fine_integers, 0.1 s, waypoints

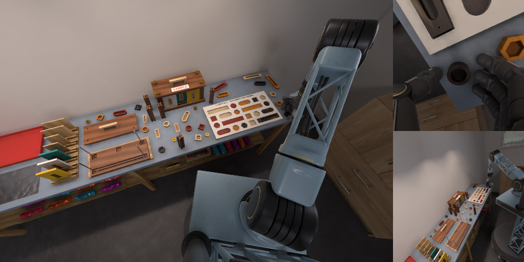R 738 -309 805, 0 0 -100, 100 -1 0, 54, tips 0 -40 176, 30 38 178, 0 37 178, -30 37 178. Base. Camera 5 212 1723, 48 7 -87, 14 -99 0
73754,-30902,80492,22251,22109,-24,5366,0,-3954,17598,3034,3786,17845,0,3742,17825,-3034,3736,17818,0,0,0

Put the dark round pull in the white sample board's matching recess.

73750,-30903,80579,22067,22241,-2,5381,0,-3764,17595,3034,3591,17842,0,3547,17821,-3034,3542,17814,-1,0,0
